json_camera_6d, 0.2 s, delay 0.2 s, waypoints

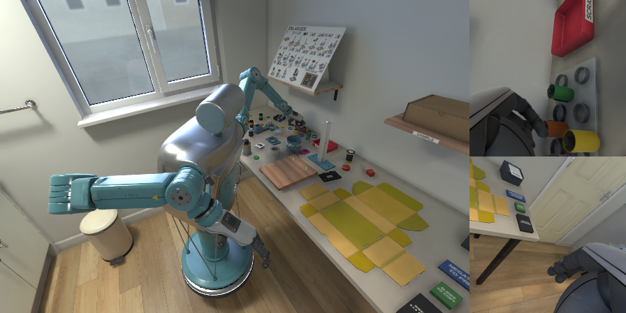R 18 235 539, 9 82 57, 92 15 -36, 96, tips 15 -12 123, 21 106 124, 4 106 125. L 419 -208 1500, 18 49 85, -97 -6 23, 14, tips 18 -26 106, 17 -67 108, 7 -44 67. Base. Camera 1541, -9 -82 -57
{"right": {"position": [0.018, 0.235, 0.539], "rotation": [0.380, -0.554, 0.741, 0.921, 0.150, -0.360], "gripper": 0.096, "thumb": [0.015, -0.012, 0.123], "index": [0.021, 0.106, 0.124], "middle": [0.004, 0.106, 0.125]}, "left": {"position": [0.419, -0.208, 1.500], "rotation": [-0.164, 0.867, -0.470, -0.970, -0.056, 0.235], "gripper": 0.014, "thumb": [0.018, -0.026, 0.106], "index": [0.017, -0.067, 0.108], "middle": [0.007, -0.044, 0.067]}, "base": [0.000, 0.000, 0.000]}

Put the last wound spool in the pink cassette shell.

{"right": {"position": [0.018, 0.233, 0.539], "rotation": [0.380, -0.553, 0.741, 0.921, 0.150, -0.360], "gripper": 0.096, "thumb": [0.015, -0.012, 0.123], "index": [0.021, 0.106, 0.124], "middle": [0.004, 0.106, 0.125]}, "left": {"position": [0.436, -0.256, 1.542], "rotation": [-0.285, 0.855, -0.434, -0.930, -0.136, 0.342], "gripper": 0.015, "thumb": [0.017, -0.026, 0.106], "index": [0.017, -0.068, 0.108], "middle": [0.007, -0.044, 0.074]}, "base": [0.000, 0.000, 0.000]}
